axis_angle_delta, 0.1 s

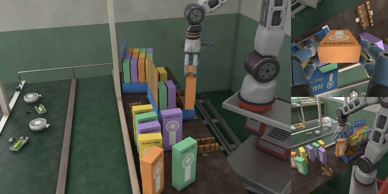R 541 -215 315, 1 1 -100, 87 50 1, 81, tips 18 -50 147, 18 48 146, -18 47 147, -18 -49 147. Base. Camera 1546 492 834, -62 -63 -47, -70 72 -4

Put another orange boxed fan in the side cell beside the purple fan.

position: -2.3 -4.5 1.1; rotation: -0.03 0.04 1.00 9.8; gripper: 6.7; thumb: 0.0 1.2 0.0; index: 0.0 -2.0 -0.1; middle: 0.0 -2.0 -0.1; ring: 0.0 2.2 -0.1
base: 0.0 0.0 0.0
